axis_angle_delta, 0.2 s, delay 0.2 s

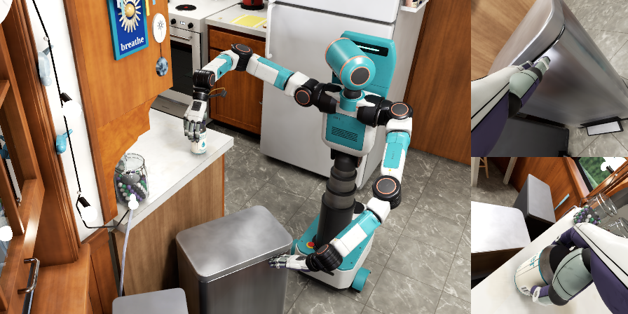R 510 -453 993, 0 0 -100, 97 26 0, 59, tips 15 9 123, 21 82 123, 4 84 123, -13 77 120, -28 77 107. L 637 65 605, 14 -11 -98, 16 98 -9, 26, tips 56 -103 74, 26 -140 92, 3 -149 98, -18 -141 92, -40 -121 80. Camera 1792 519 1969, -70 -44 -56, -54 84 2

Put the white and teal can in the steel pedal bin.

right position: 0.0 0.3 1.1; rotation: 0.43 -0.75 0.50 1.0; gripper: 4.4; thumb: 0.0 1.6 -0.2; index: 0.0 -1.1 0.0; middle: 0.0 -0.7 -0.1; ring: 0.0 -0.2 0.0; little: 0.0 0.0 0.0
left position: 0.0 -0.1 0.7; rotation: 0.54 0.14 -0.83 0.4; gripper: 2.7; thumb: 0.0 0.0 0.0; index: 0.0 0.0 0.0; middle: 0.2 -0.3 -0.4; ring: 0.0 0.0 0.0; little: 0.0 0.0 0.0
